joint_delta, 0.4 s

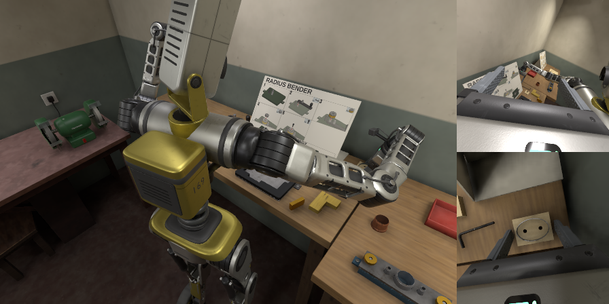R joints 39 53 -23 60 -100 92 -86, 481 -444 20, 10 41 -91, 97 -24 0, 83. L joints 59 40 -5 108 -60 77 -10, 389 141 477, 11 -99 -7, -98 -12 13, 110. Torso joints 481. Base. Camera -382 -372 702, 67 42 -62, 49 -87 -6

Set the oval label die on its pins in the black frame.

R500501500501500501501474 B500500500
